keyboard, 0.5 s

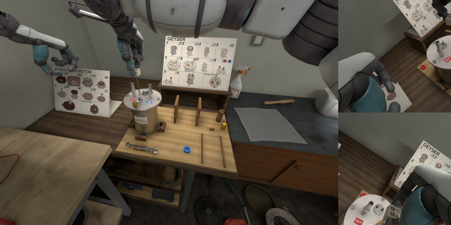R -136 192 506, 0 100 1, 21 -1 98, 12, tips 22 36 153, 24 81 154, 9 56 79. L -410 204 489, 0 100 0, -38 0 -92, 11, tips 24 -36 134, 26 -80 136, 9 -54 93. Base. Head 11 40. Camera 576, 0 64 77, 100 0 0

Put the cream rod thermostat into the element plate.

R> d1 f8 s1 e3 x12 L> x1
